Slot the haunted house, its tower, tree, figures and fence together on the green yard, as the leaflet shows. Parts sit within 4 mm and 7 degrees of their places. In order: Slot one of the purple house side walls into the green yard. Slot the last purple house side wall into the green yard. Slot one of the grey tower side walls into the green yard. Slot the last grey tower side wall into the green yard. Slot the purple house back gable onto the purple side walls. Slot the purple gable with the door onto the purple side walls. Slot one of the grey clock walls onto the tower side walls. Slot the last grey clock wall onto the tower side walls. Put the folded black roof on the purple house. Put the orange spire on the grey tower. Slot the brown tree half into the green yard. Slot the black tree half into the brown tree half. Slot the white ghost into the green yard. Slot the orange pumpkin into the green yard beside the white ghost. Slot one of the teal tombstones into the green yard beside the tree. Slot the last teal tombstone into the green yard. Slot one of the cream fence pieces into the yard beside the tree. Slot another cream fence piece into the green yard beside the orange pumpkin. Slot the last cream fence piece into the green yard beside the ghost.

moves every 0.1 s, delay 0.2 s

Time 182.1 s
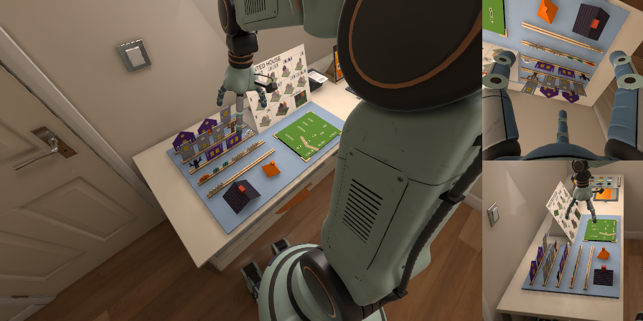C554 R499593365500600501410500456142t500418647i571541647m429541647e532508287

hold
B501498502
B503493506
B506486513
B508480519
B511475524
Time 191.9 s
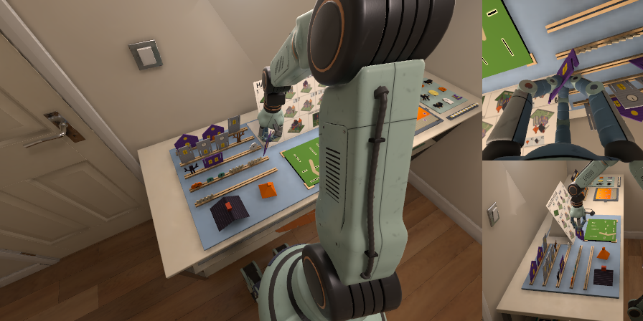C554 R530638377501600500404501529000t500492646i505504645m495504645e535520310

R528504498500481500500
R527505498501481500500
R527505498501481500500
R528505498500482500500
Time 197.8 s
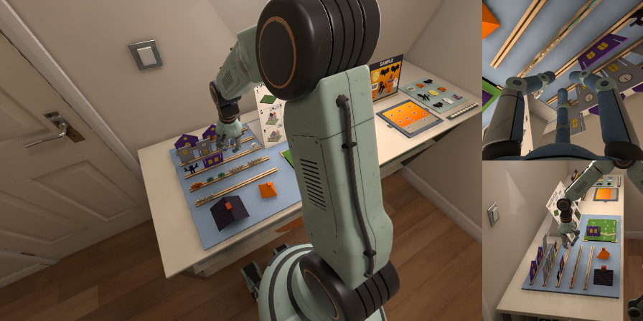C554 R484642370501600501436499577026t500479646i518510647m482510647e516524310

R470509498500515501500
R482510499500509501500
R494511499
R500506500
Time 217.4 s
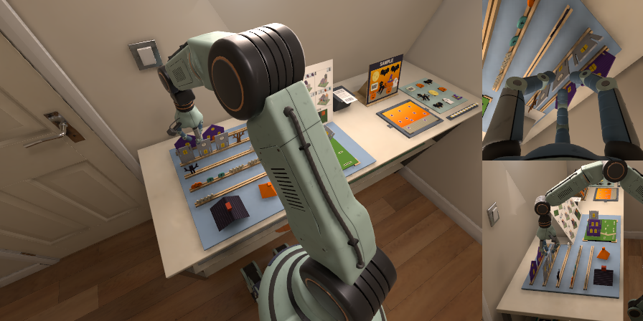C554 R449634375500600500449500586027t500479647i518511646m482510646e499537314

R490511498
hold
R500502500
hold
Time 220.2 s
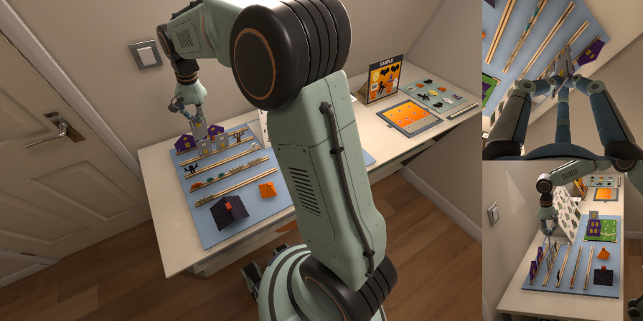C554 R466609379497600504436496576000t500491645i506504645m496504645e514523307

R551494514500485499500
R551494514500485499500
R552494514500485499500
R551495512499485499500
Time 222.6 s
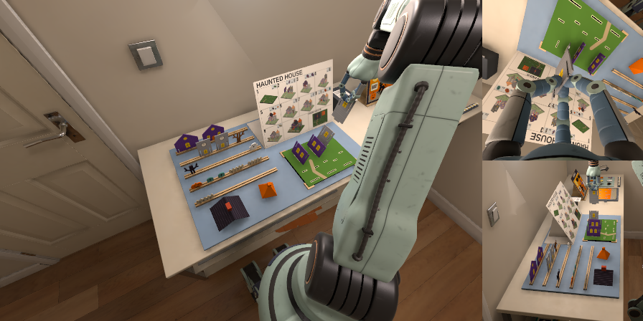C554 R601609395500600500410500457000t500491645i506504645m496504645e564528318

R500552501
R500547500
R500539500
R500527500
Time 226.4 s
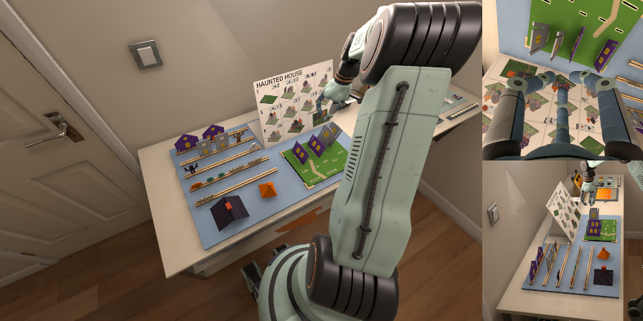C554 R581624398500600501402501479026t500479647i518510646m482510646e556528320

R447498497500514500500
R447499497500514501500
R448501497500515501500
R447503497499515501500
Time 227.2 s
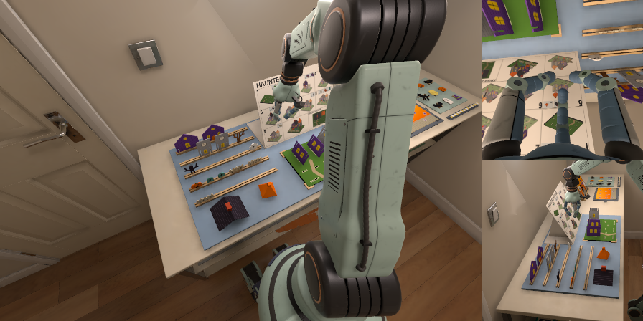C554 R535625396501600501402500522026t500479647i518510646m482510646e537524316

R448506498500514500500
R448506498500514500500
R448505497500514501500
R448505497500514501500
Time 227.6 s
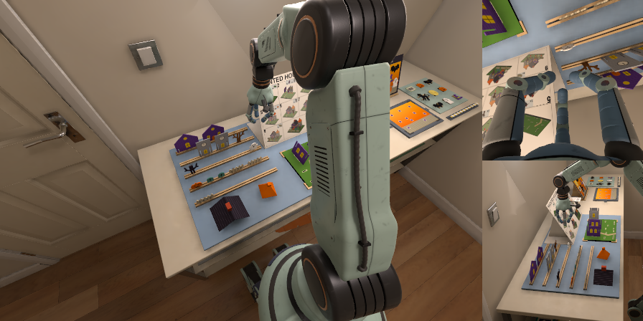C554 R512627395501600501409500542026t500479647i518510646m482510646e528526317

R448506497500515501500
R448507498500515500500
R448506498500514500500
R448506497500514501500
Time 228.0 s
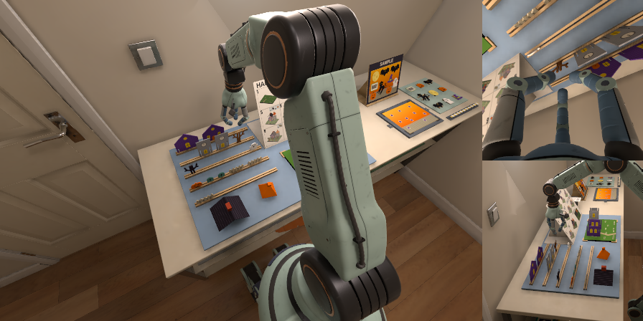C554 R488629394500600500421500561026t500479647i518510646m482510646e518532320

R448506497500514501500
R448507498501514500500
R448508498501514500500
R447508497500514501500
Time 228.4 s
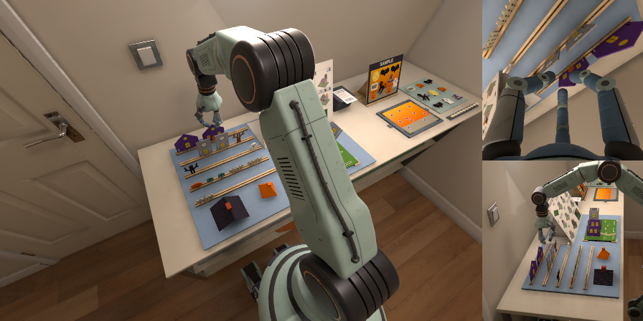C554 R465632393500600501435500576026t500479647i518510646m482510646e507540322

R449508497500514501500
R455509498500512501500
R462510499500510501500
R478510499
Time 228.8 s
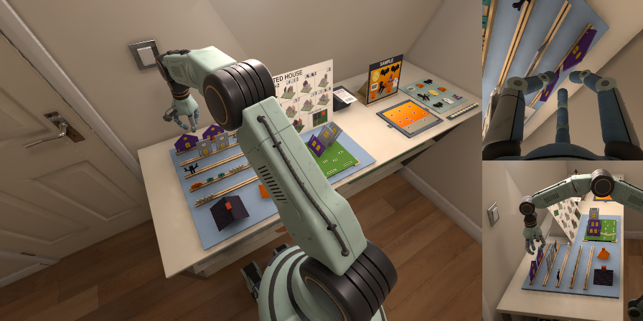C554 R444636392500600500452500588026t500479647i518510646m482510646e495554324

R493510500501502500500
R500506501
hold
hold
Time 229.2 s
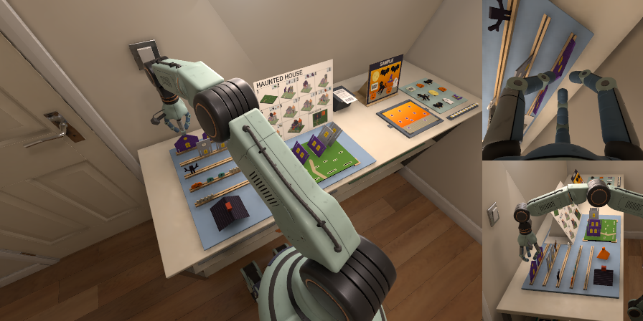C554 R438640392500600501457499590026t500479647i518510646m482510646e492560325

hold
R501510499t500505500i496498500m504498500
R500519498
R500520499t500505500i496498500m504498500
R500514500t500505500i496498500m504497500
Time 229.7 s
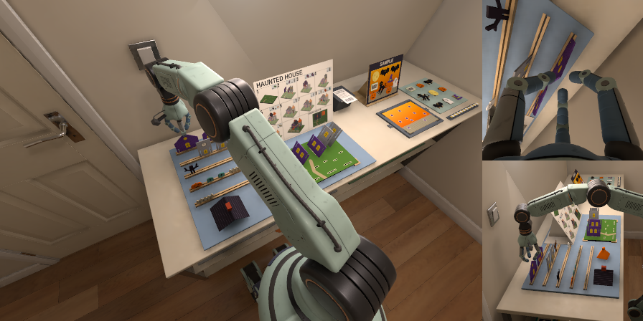C554 R438643392500600501457499590022t500482647i516509646m484510646e491560325

R500507500t500505500i496498500m504497500
R500502500t500505500i496498500m504497500
Rt500505500i496498500m504498500
Ri496498500m505498500
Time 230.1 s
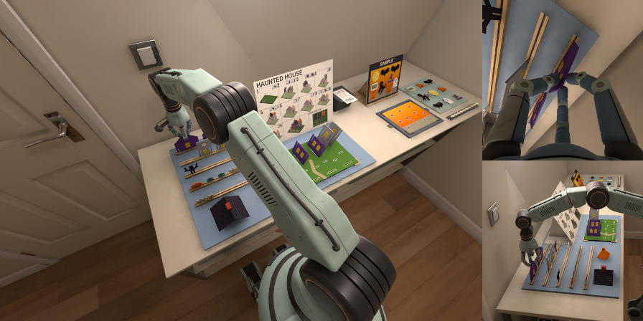C554 R438648392500600501457499590010t500488647i512507647m488507647e491562326

Rt500500499i496497500m500500499
R500499500t500507496i493495495m507495495
R500493500t500518489i481488485m519487485
R500484500t500527482i472483474m529482475
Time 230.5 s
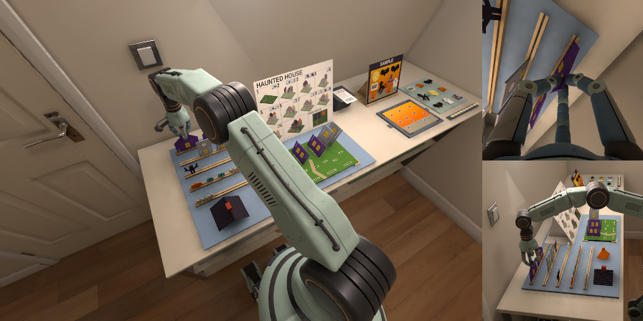C554 R438648391500600501457499590005t500489647i508506647m491506647e491562326

R503470500t500529480i472481473m529481473
R507459499i471482473m529482473
R517455499t500527481
R527456499499500500500
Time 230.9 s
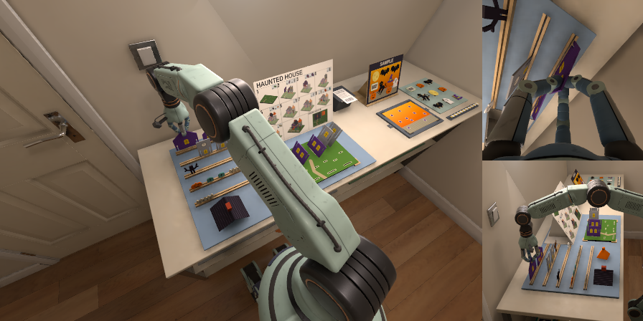C554 R439638391500600501457499590000t500492646i505505644m495505644e493556324

R537462499
R544470499
R549478499
R551485499
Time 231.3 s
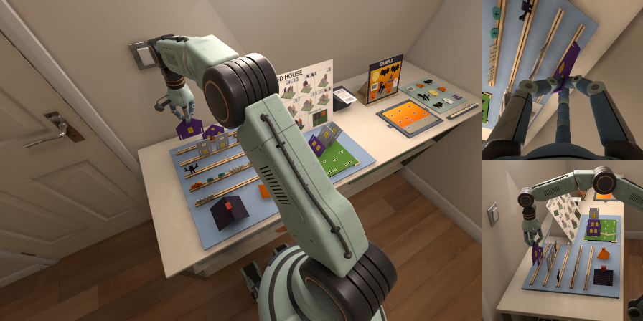C554 R452621391499600501457499590000t500492646i505505644m495505644e504540320

R552490499
R553493499
R554496499
R553499499
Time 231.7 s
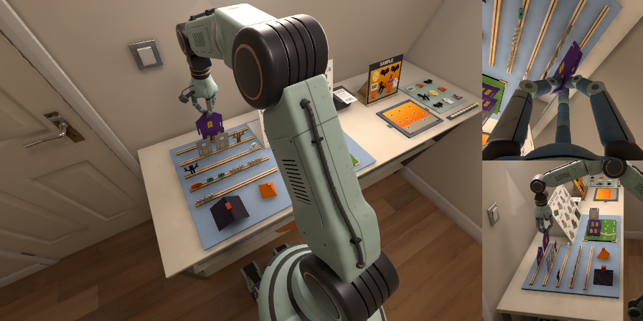C554 R474614390499600501457499590000t500492646i505505644m495505644e516528315

R553501499
R554503499
R554504499
R554504499
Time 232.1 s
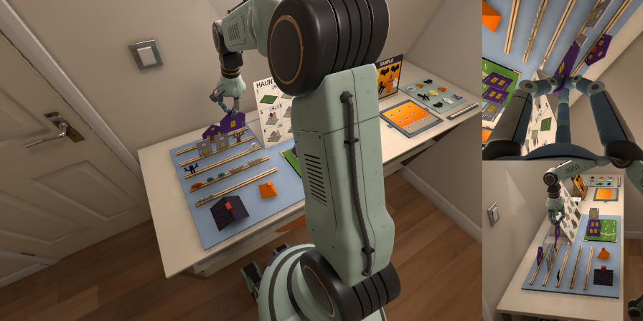C554 R498614390499600501457499590000t500492646i505505644m495505644e526522311

R553505499
R553505499
R553505499
R553505499
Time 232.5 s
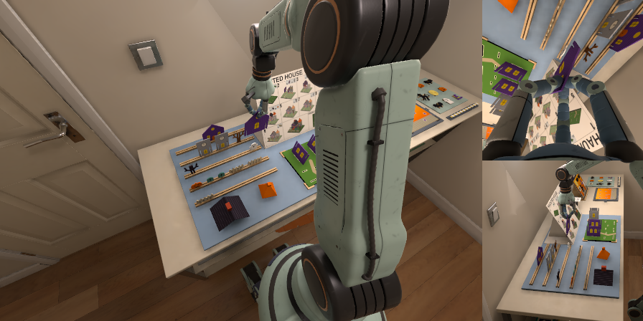C554 R522616389500600501457499590000t500492646i505505644m495505644e534519309

R553506499
R553506499
R553507500
R552508500
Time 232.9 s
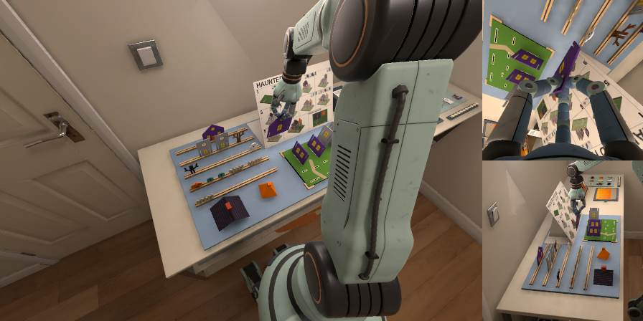C554 R545619388500600500457499590000t500492646i505505644m495505644e542518309

R545509500
R537509499
R521510499
R507511500
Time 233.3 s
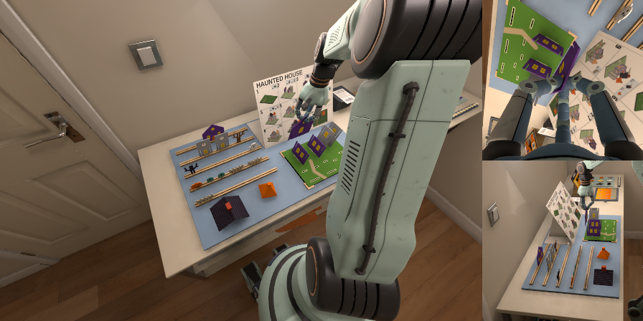C554 R566622387500600500457500590000t500492646i505505644m495505644e549520312

R500507501
hold
hold
hold
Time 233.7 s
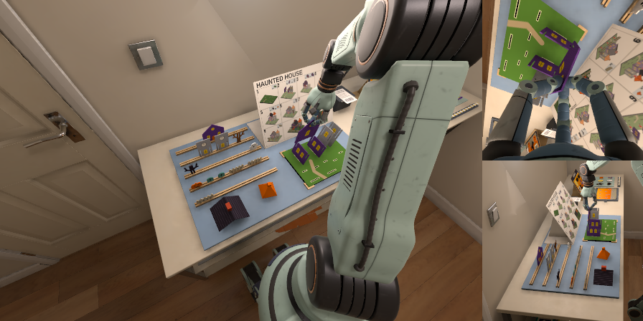C554 R570626387500600500457500590000t500492646i505505644m495505644e550521313

R503504504500500499500
R507508507
R506512505
R502516502
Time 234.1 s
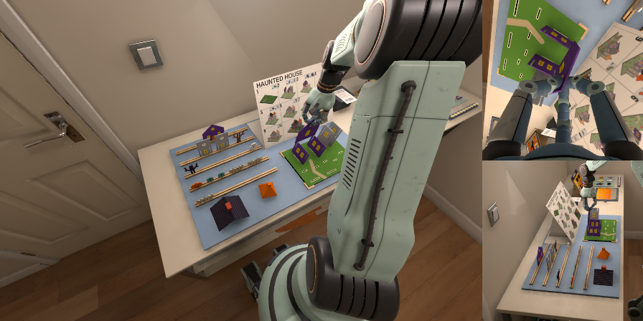C554 R571627389501600500457500590000t500492646i505505644m495505644e551522315

R500521500
R499523500
R498520499
R498516499
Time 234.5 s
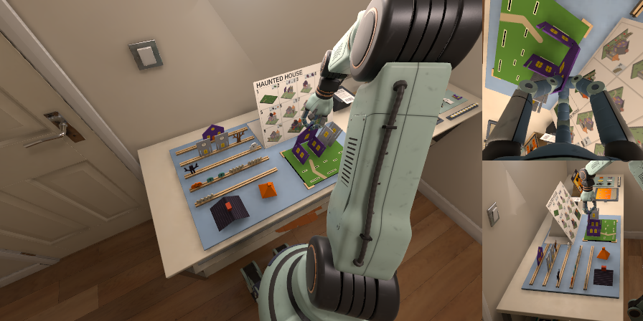C554 R572636389501600500457500590000t500492646i505505644m495505644e552526318

R498515499
R498517499
R499514499
R500509500
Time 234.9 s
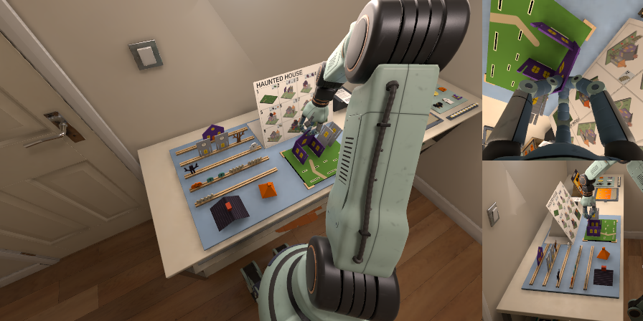C554 R571643389501600500457500590000t500492646i505505644m495505644e552528321

hold
R500501500
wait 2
R500500501t500514492i484490488m516489488
R500499501t500500499i499500500m501500500
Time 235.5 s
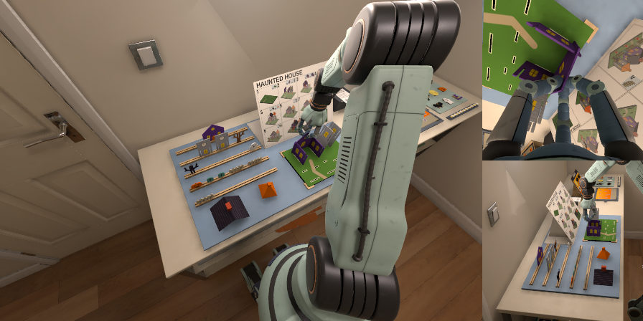C554 R571646389501600500457500590000t500492646i505505644m495505644e552529322

Rt500498500i502501500m498501500
Rt500497500i503502500m497502500
R499500501t500490500i508504500m492504500
R499498501t500489500i509504501m491504501
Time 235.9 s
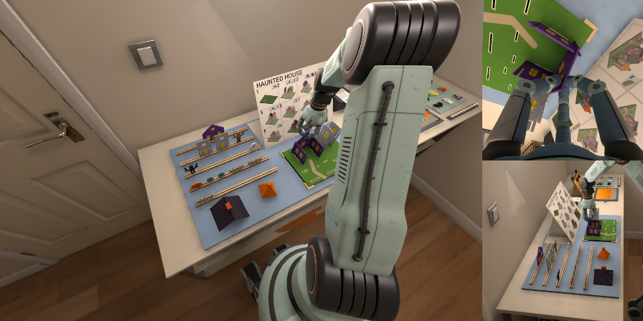C554 R571645389501600500457500590005t500489646i507507645m493507645e552529322

R500488500t500492500i508503501m492503501
R499476500t500497500m495501501
R492464501i503500501
R483458502m498500501
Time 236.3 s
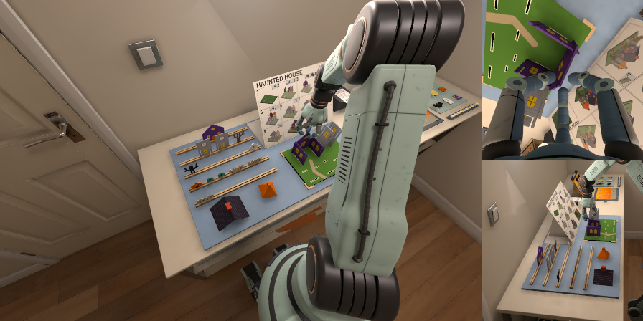C554 R570640389501600501457500590024t500479646i516510646m484510646e551527320

R469463504
R457474506
R450485507
R447493508
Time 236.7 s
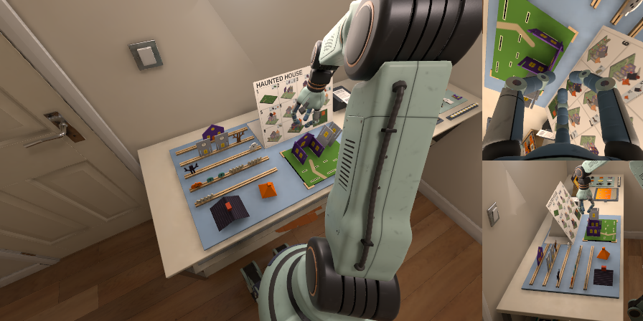C554 R558625391502600501457500590026t500479646i518510647m482510647e545522314

R446499508500500501500
R447502508
R447505508
R447507508
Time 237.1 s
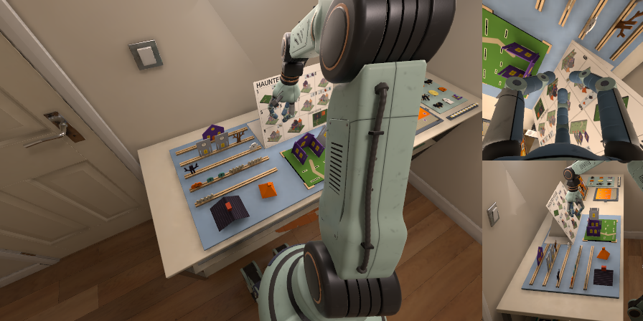C554 R535623395501600501457500590026t500479646i518510647m482510647e537523316

R448509507
R447509507
R448510508
R448510508
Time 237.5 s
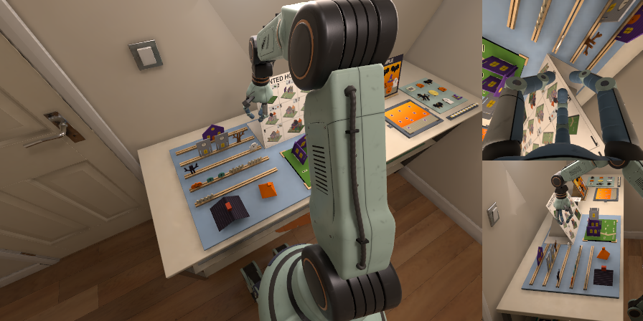C554 R511627398501600500457500590026t500479646i518510647m482510647e528529320

R448511508
R447511508
R448512508
R449512507
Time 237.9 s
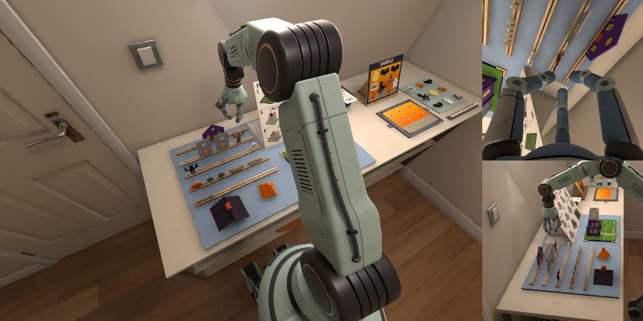C554 R488631402501600500457500590026t500479646i518510647m482510647e517538326

R455512507501500502500
R463513506
R479513503500500501500
R494511501
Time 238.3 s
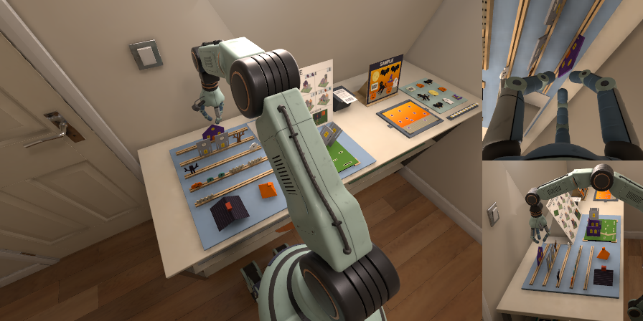C554 R468637405500600501457499590026t500479646i518510647m482510647e507551330

R500506500
hold
hold
hold
